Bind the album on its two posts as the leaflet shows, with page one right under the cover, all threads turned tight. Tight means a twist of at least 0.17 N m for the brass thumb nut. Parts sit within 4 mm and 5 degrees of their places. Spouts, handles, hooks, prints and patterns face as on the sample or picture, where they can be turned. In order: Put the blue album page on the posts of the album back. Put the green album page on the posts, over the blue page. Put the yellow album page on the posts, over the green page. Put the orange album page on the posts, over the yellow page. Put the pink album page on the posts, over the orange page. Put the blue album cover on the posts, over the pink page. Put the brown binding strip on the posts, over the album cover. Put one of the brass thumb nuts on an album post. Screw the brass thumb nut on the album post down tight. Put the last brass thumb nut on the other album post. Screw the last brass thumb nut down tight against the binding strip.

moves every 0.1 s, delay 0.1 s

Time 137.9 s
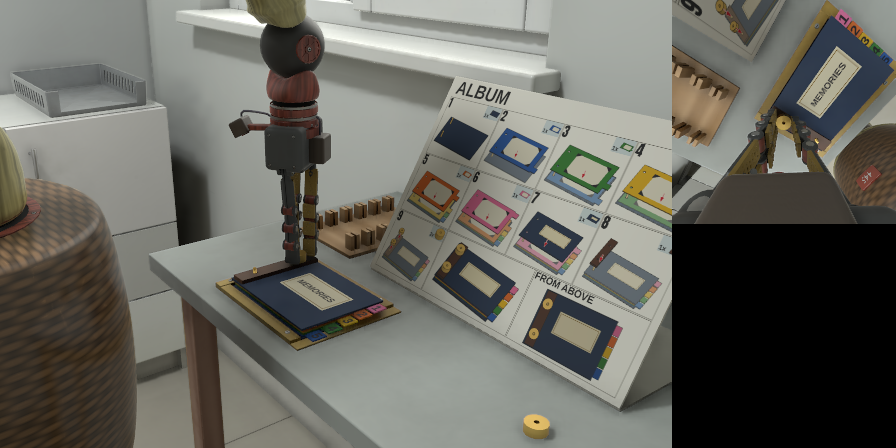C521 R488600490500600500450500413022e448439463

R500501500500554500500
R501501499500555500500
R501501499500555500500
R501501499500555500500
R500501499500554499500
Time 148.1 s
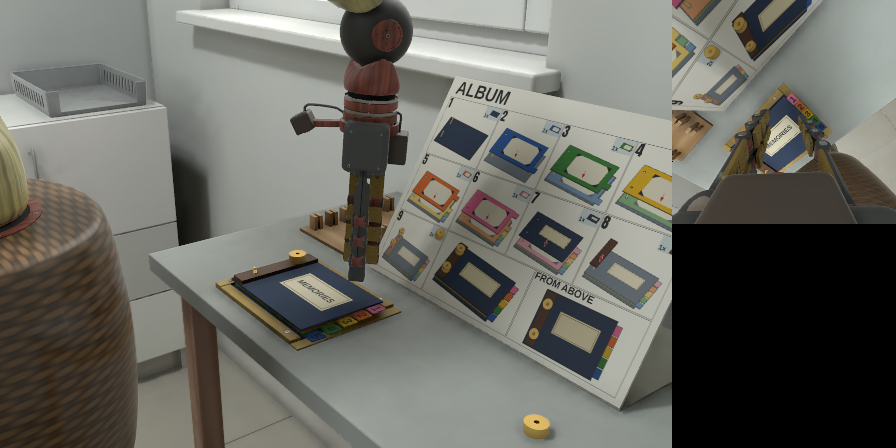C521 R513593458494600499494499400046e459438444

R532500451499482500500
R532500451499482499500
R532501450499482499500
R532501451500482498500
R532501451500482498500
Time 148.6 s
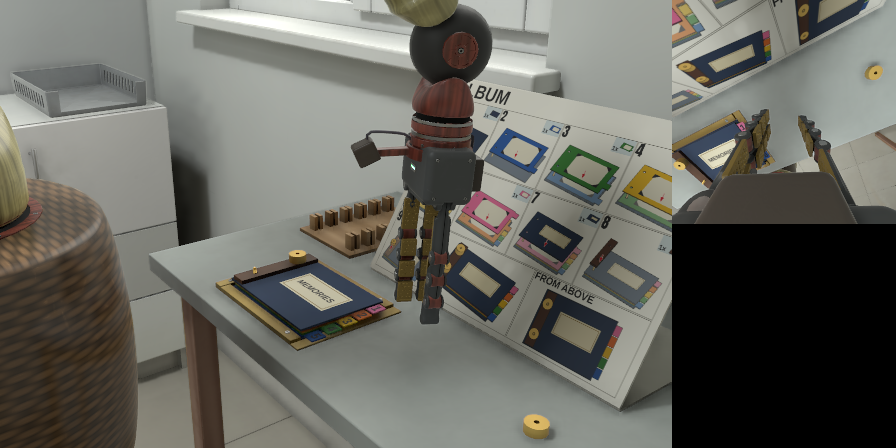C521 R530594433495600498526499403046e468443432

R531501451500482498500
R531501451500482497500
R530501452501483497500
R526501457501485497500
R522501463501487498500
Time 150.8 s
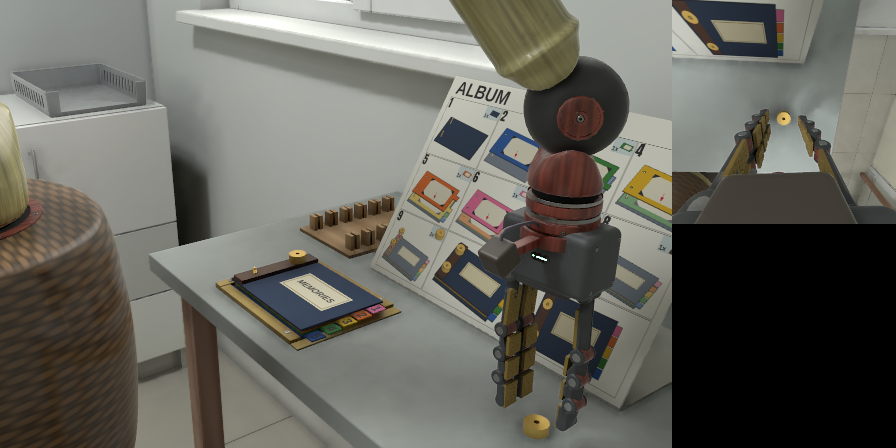C521 R551602400500600500564500423045e481457414

R498509500500500500460
R499504500500500500460
hold
hold
R498498500
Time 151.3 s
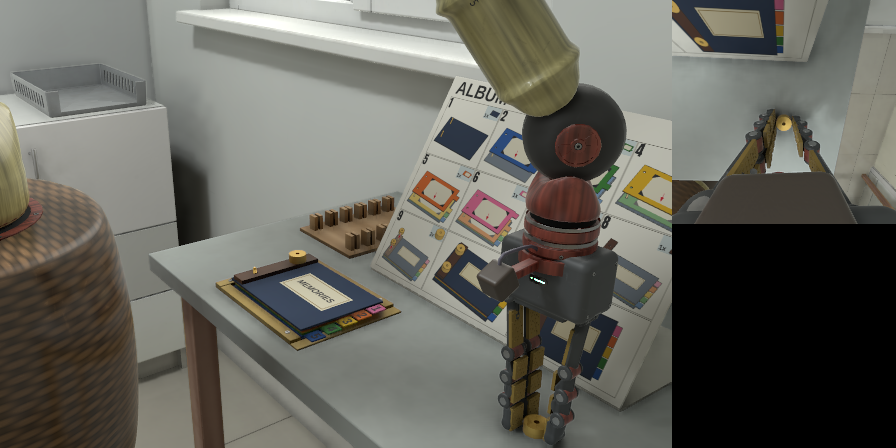C521 R551606400500600500564500423023e482458413

hold
hold
R493491507500497500500
R485485516500494500500
R476481526500491501500
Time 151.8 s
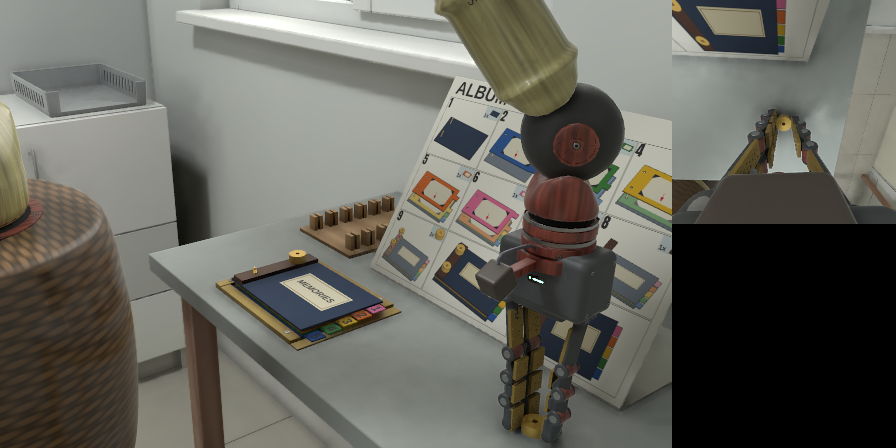C521 R550605401500600500566500425022e480455415

R469483532500489501500
R465486537501487501500
R463488539501486502500
R463490539501486502500
R463492539501486501500
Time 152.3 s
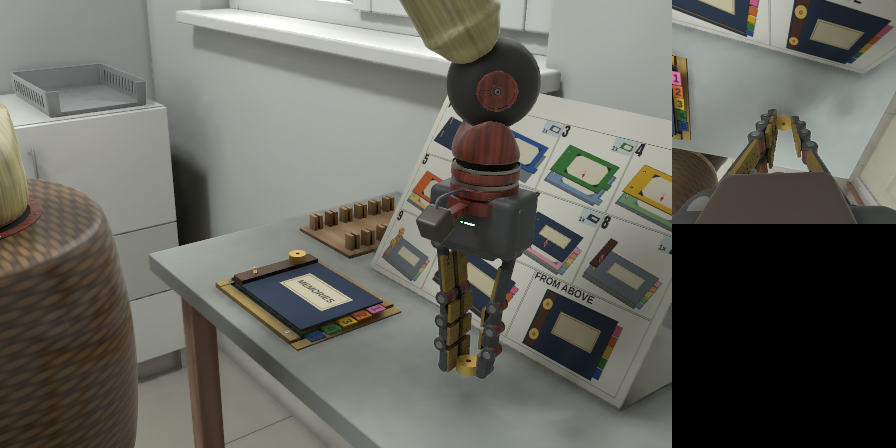C521 R533597419499600499580501441022e469444426

R463492540501486501500
R463492540501486501500
R462493540501486501500
R462494540501486500500
R462494541501486500500
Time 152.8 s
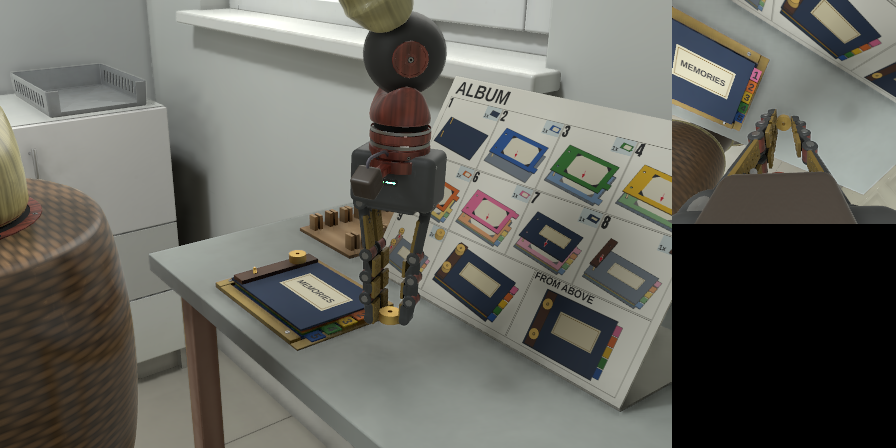C521 R514594440498600499593501463022e457437436

R463494541501486501500
R464493540501486501500
R463493540501486500500
R463493540501486500500
R462494540501486500500
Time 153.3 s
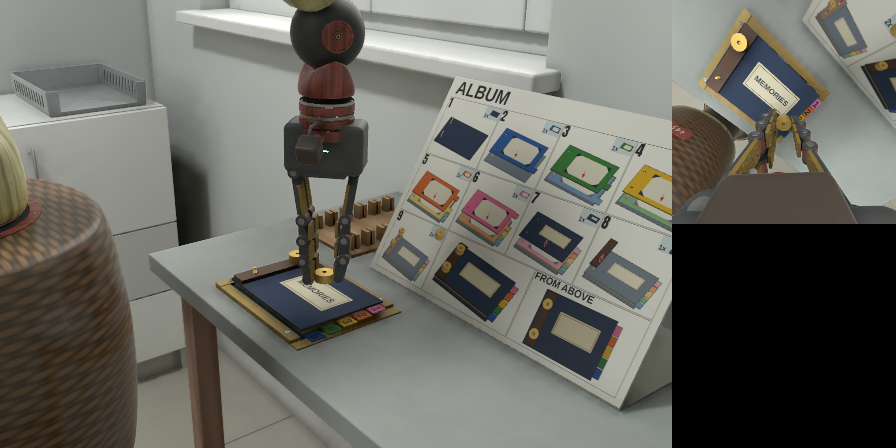C521 R495592461499600499599501487022e445431446

R463496539501486500500
R465498538501487500500
R470502534502489500500
R475506528502491500500
R483509519502493500500
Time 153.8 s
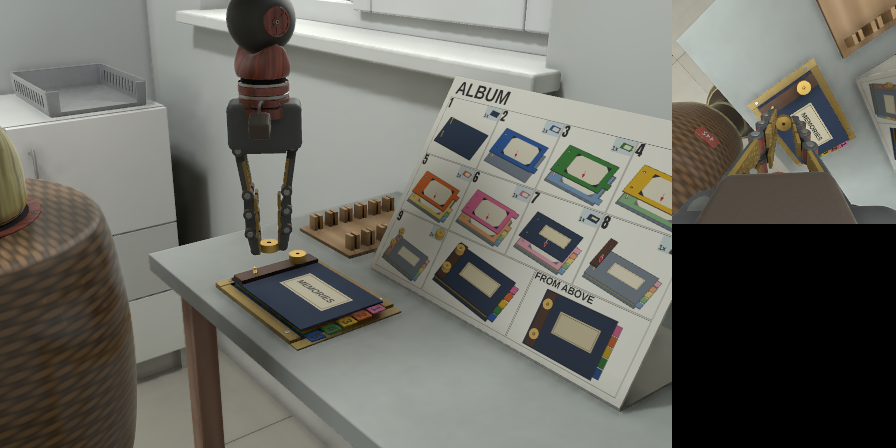C521 R477592480501600499600499510022e436430455

R490509511501496501500
R496506504501498501500
hold
hold
R500498499
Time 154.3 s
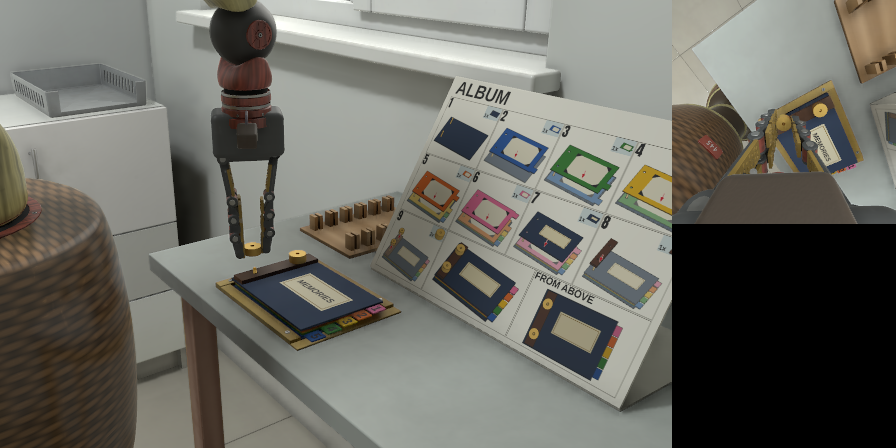C521 R473595484500600500599500515022e437432458

hold
hold
hold
R501499499
hold
hold
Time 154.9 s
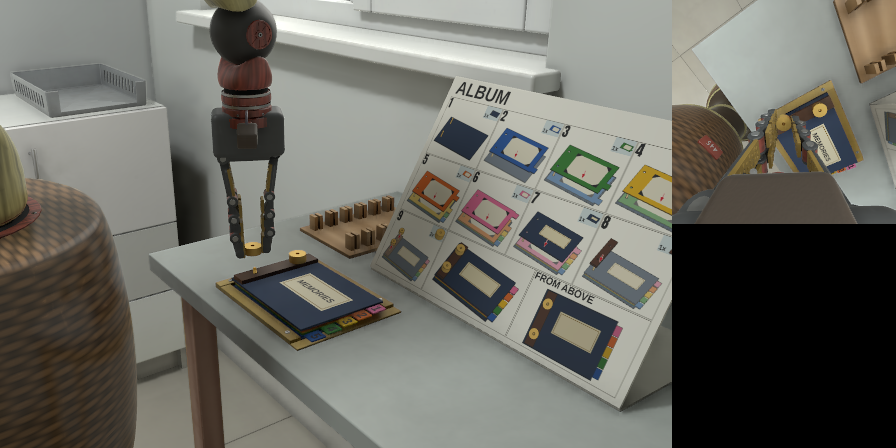C521 R473595485500600500599500515022e437432458

hold
R500501492
R501503486
R502504486
R502503490500501499500
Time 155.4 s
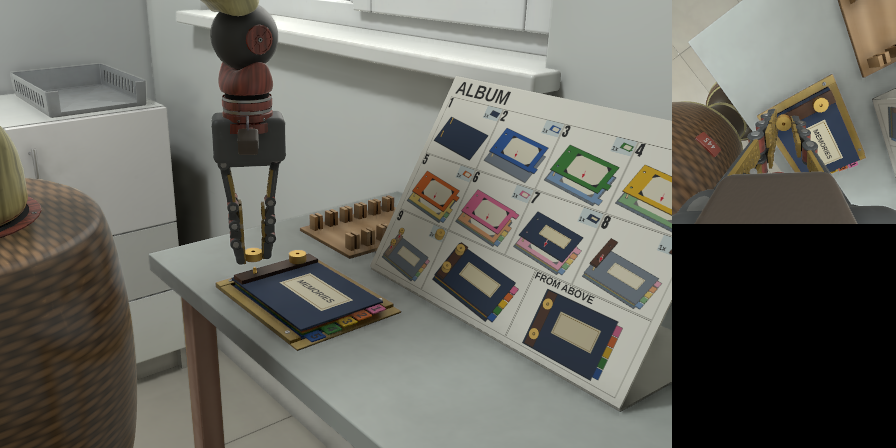C521 R474597481500600501599500515022e439432456

R500503494
R499503498
R500503499
R500503500
R500504499
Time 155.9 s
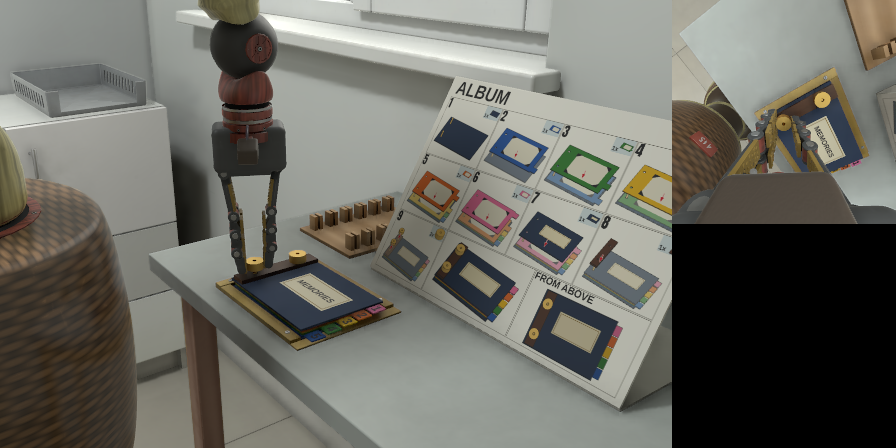C521 R474599480501600500599499514022e440433457

R500505499
hold
R500505499
hold
hold
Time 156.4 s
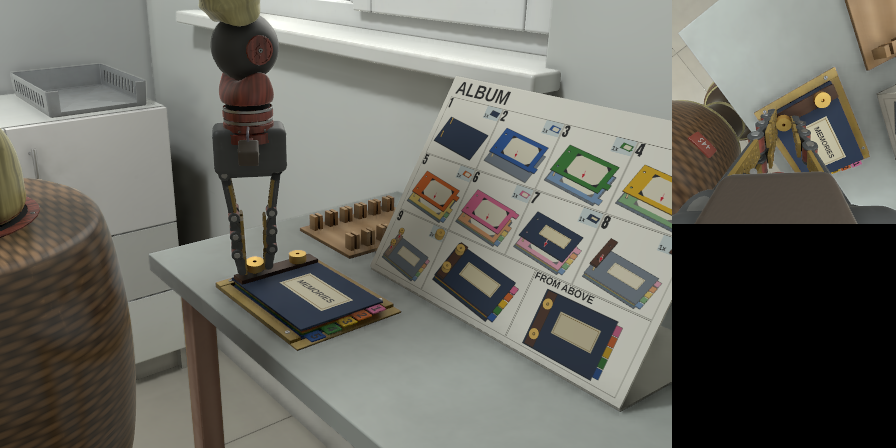C521 R474599480501600500599499515022e441434457

R501502500
R502501501
R501500502
R499498501
R498497501
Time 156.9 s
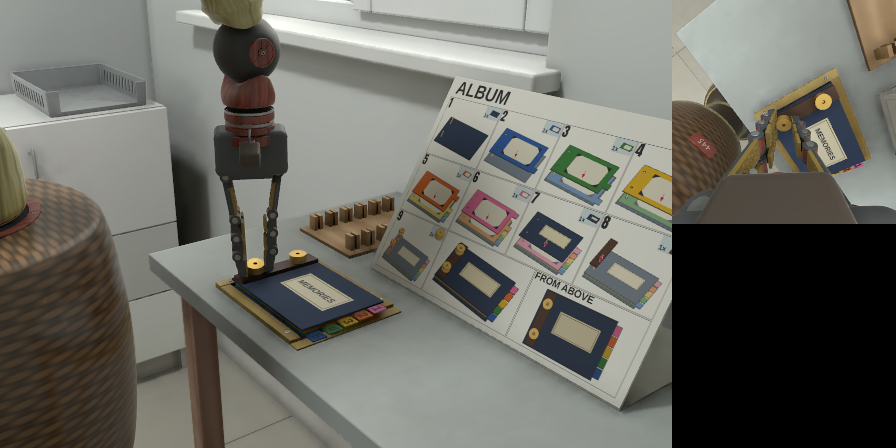C521 R474600480500600500599500514022e441434458

R497497499
R497498498
R498499496
R499499496
R500498496
